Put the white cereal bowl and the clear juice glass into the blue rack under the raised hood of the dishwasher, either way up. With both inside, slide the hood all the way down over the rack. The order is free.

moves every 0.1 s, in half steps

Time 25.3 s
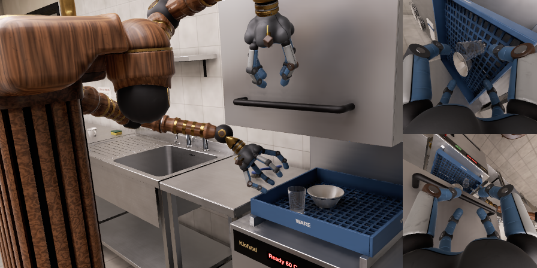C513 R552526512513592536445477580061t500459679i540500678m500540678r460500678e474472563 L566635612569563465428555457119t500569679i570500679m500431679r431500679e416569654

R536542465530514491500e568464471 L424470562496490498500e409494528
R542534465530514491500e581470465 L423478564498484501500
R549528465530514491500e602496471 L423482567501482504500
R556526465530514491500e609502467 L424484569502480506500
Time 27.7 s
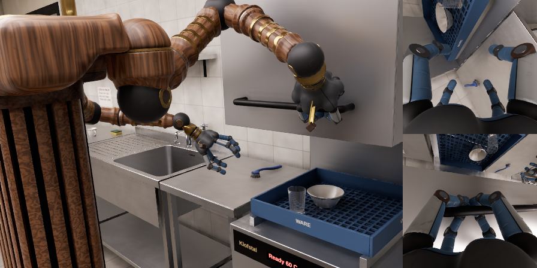C513 R588553515539557572457442569007t500487672i509500669m497513671r492499668e517474550 L525626651574567491445552435119t500569679i570500679m500431679r431500679e370562660

R497496490t500504499i495500498m503491495r503501499 L501496494
Rt500498502i503500503m503499500r496501504
Rt500496503i507500505m503503502r492501506
Rt500495503i508500505m503504503r491501506
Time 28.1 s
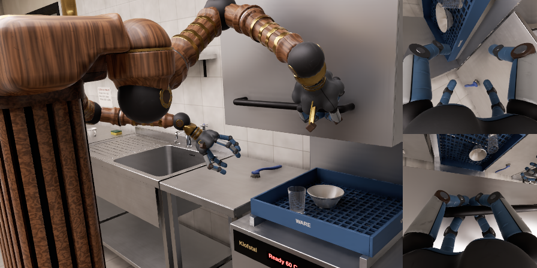C513 R588552514539557572457442569011t500484674i512500672m497515673r489499671e517474549 L526626651574567491445552435119t500569679i570500679m500431679r431500679e370562660

R497500492t500495503i509500505m503505503r491501505
R497510495t500495503i507500504m503505503r493500504
R498524497t500493503i508500504m503508504r491500504 L500498497
R498548497t500495502m504507503
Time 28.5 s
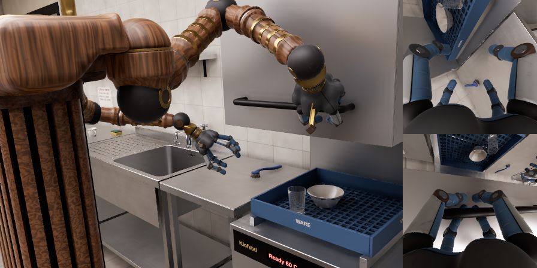C513 R588554514539557572457442569027t500477678i522500678m496524679r478500677e519475549 L526626651574567491445552435119t500569679i570500679m500431679r431500679e370562660

R499570496m505504501
R498592494m506498499
R495608493m512491498
R495616493m515487497r500499500
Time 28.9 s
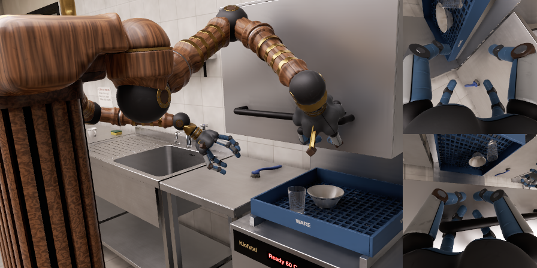C513 R588571514538557573458441569044t500474679i525500679m486538681r474501679e527485549 L525626651574567491445552435119t500569679i570500679m500431679r431500679e370562660

R495616493m517485496
R496614491m518483495e545568490
R494612492m518482494r500499500e545554480 L498498497
R493612490m518481494e541564485
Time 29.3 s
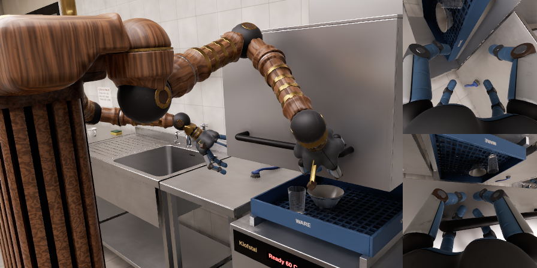C513 R588594515538557573458441569040t500474679i525500679m491534681r474500679e537498546 L526626651574567491445552435119t500569679i570500679m500431679r431500679e370562660

R493612490m519481493
R493614490m519481493
R492614489m520480492
R492614489m520480492
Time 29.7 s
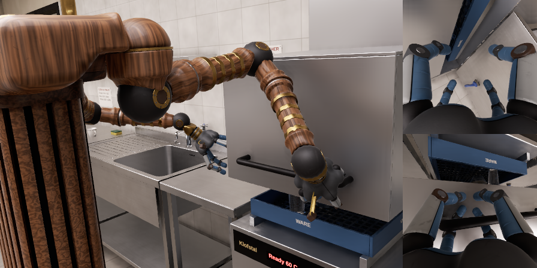C513 R588617515538557572459441569036t500474679i525500679m493530680r474500679e544514544 L525626651574567491445552435119t500569679i570500679m500431679r431500679e370562660

R494614487m521480492
R491616487m521480491
R490616485m522480491
R490612485m523479490
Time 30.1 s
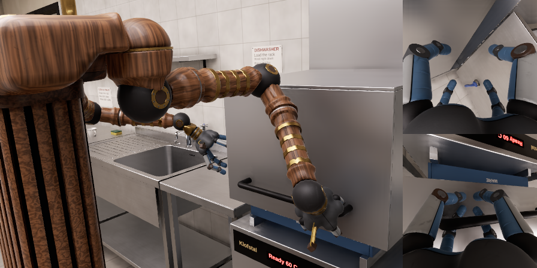C513 R589639515538558572459441569035t500474679i525500679m496529680r474500679e548531541 L525626651574567491445552435119t500569679i570500679m500431679r431500679e370562660

R490606485m523479490
R488590484m522479489
R487574485 L499496496
R487560482m521481489
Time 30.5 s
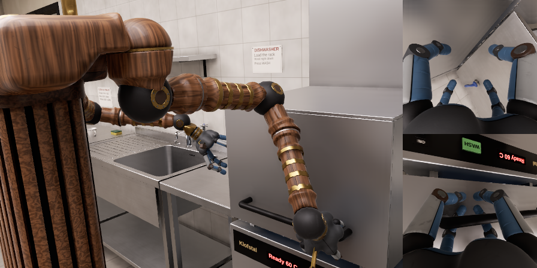C513 R589657516539558572459441570032t500474679i525500679m501526679r474500679e549544537 L526626651574567491445552435119t500569679i570500679m500431679r431500679e370562660

R486554483
R486546483m519482490
R487538482
R487532482
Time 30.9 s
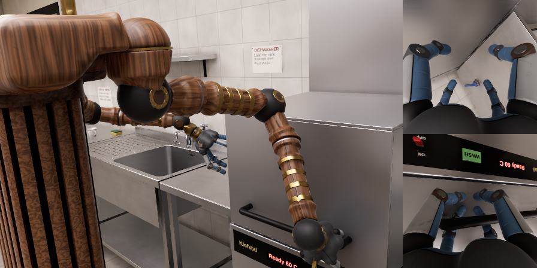C513 R589663515539558572460440569035t500474679i525500679m497529679r474500679e550548535 L525626651574567491445552435119t500569679i570500679m500431679r431500679e370562660

Rm523478489
Rm525476488
Rm526475488
Rt500497500i503500500m526477488r497500500
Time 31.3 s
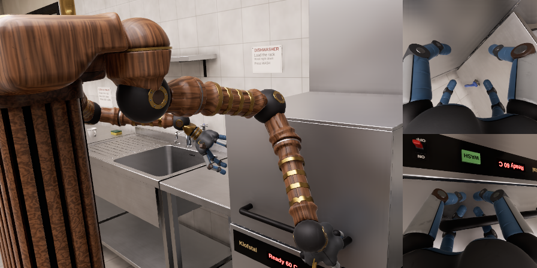C513 R589664515538558572461439569036t500474679i525500679m496530680r474500679e550549535 L525626651574567491445552435119t500569679i570500679m500431679r431500679e370562660

R488516486t500492500i509500500m527483488r490500500
R487504485t500487500i514500500m528490489r483500500
R487482482t500484500i517500500m528498490r477500499e491506509
R480460475m526502492r480499499
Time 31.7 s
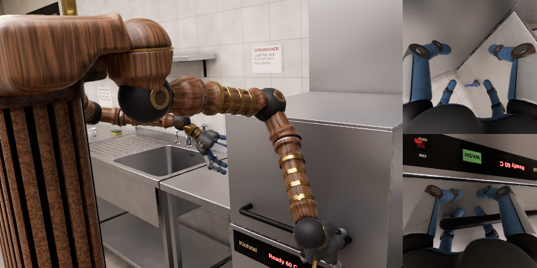C513 R589662515538559571461441570049t500461679i538500679m504530676r462500677e549547536 L526626651574567491445552435119t500569679i570500679m500431679r431500679e370562660

R468446459m521504494r482499500
R459444443m517503496
R453444428m516498495r503500501 L497496495
R460448426m511495496r509500501e541482451
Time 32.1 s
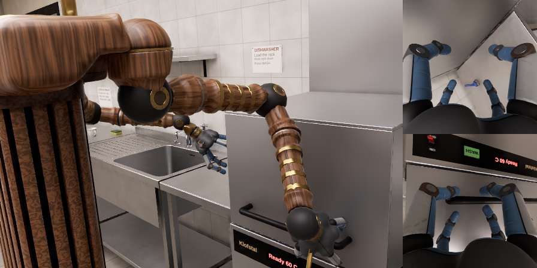C513 R582650504540558571459442571064t500455679i545500679m522539673r446500678e551544535 L525626651574567491445552435119t500569679i570500679m500431679r431500679e370562660

R472456439m488504505e558454429
R478464452m483506506e546460440 L503502498
R484474467m485505505r503500500e526476464 L502502499
R489482481m489503502e515484477
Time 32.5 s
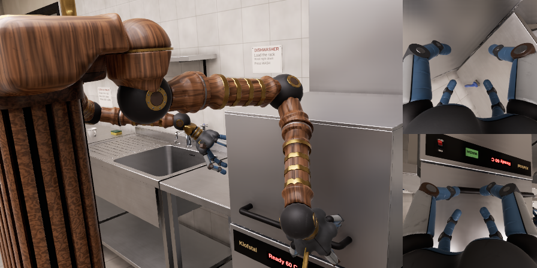C513 R577642494539558572457442570069t500455679i545500679m507543678r454500678e560537523 L526626651574567491445552435119t500569679i570500679m500431679r431500679e370562660

R492490489m493502501e510490486
R495496493
hold
hold
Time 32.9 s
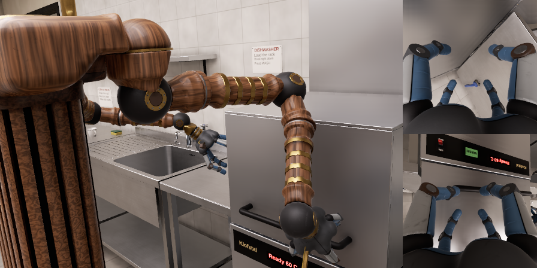C513 R576641493539557572457442569070t500455679i545500679m500545679r456500678e562535521 L526626651574567491445552435119t500569679i570500679m500431679r431500679e370562660

hold
R499500498
R497500500
R498500501
hold
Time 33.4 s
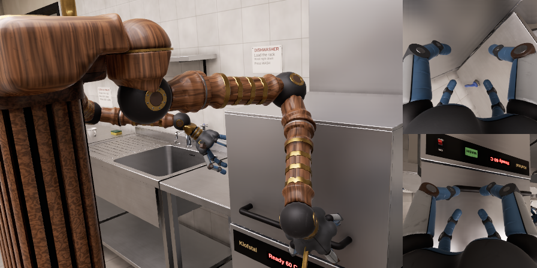C513 R576641493539557572457442569070t500455679i545500679m500545679r456500678e562535521 L526626651574567491445552435119t500569679i570500679m500431679r431500679e370562660

hold
hold
hold
hold
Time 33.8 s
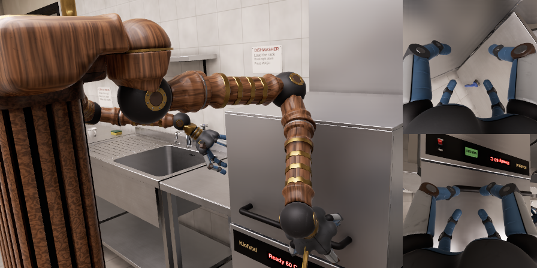C513 R577641493539557572457442569070t500455679i545500679m500545679r456500678e562535521 L526626651574567491445552435119t500569679i570500679m500431679r431500679e370562660

hold
hold
hold
hold
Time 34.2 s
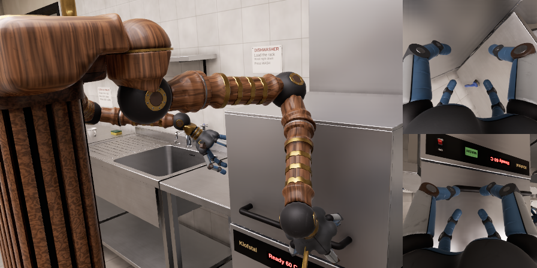C513 R577641493539557572457442569070t500455679i545500679m500545679r456500678e562535521 L526626651574567491445552435119t500569679i570500679m500431679r431500679e370562660

done
